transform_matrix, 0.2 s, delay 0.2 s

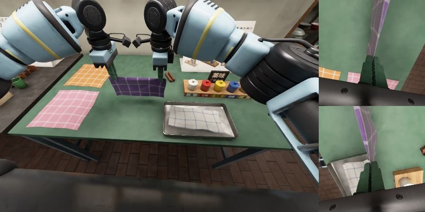R 576 26 173, 0 0 -100, 100 1 0, 2. L 573 227 173, -1 0 -100, -100 -1 1, 2. Base. Head 4 52. Camera 205 6 457, 61 4 -79, 7 -100 0
right matrix: -0.012 1.000 0.002 0.576 1.000 0.012 -0.004 0.026 -0.004 0.002 -1.000 0.173; gripper: 0.002
left matrix: 0.008 -1.000 -0.008 0.573 -1.000 -0.008 0.000 0.227 0.000 0.008 -1.000 0.173; gripper: 0.002
base: 0.000 0.000 0.000
head: 0.069 0.909

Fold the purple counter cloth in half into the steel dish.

right matrix: -0.009 1.000 0.002 0.575 1.000 0.009 -0.005 0.025 -0.005 0.002 -1.000 0.173; gripper: 0.003
left matrix: 0.008 -1.000 -0.006 0.573 -1.000 -0.008 0.001 0.226 -0.001 0.006 -1.000 0.174; gripper: 0.003
